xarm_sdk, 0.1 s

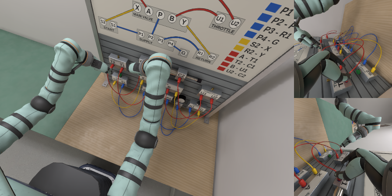R 648 -124 326, 56 -2 -83, -4 100 -5, 16, tips 13 21 105, 12 63 105, 5 37 62. L 647 43 256, 54 5 -84, -1 100 5, 14, tips 13 -21 105, 13 -58 105, 5 -36 62. Base. Camera 258 -248 809, 50 8 -86, 33 -94 11
right.set_servo_cartesian([648.2, -124.4, 325.7, -176.5, 34.0, -176.0])
right.set_gripper_position(169)
right.move_thumb(12.8, 21.1, 104.7)
right.move_index(12.1, 62.9, 105.2)
right.move_middle(5.2, 36.6, 62.3)
left.set_servo_cartesian([647.2, 43.3, 255.8, 176.6, 32.9, 178.9])
left.set_gripper_position(144)
left.move_thumb(12.7, -20.9, 104.8)
left.move_index(12.6, -58.0, 105.0)
left.move_middle(5.4, -36.3, 62.2)
base.move(0.0, 0.0, 0.0)

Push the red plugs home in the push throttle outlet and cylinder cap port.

right.set_servo_cartesian([605.9, -127.4, 336.2, -176.6, 33.7, -175.9])
right.set_gripper_position(141)
right.move_thumb(12.5, 21.1, 104.4)
right.move_index(12.7, 57.9, 105.7)
right.move_middle(5.2, 36.7, 62.2)
left.set_servo_cartesian([605.7, 45.2, 265.7, 176.5, 32.7, 178.8])
left.set_gripper_position(140)
left.move_thumb(12.6, -20.5, 104.3)
left.move_index(12.5, -57.3, 104.9)
left.move_middle(5.4, -36.4, 62.3)
base.move(-0.2, 0.0, 0.0)
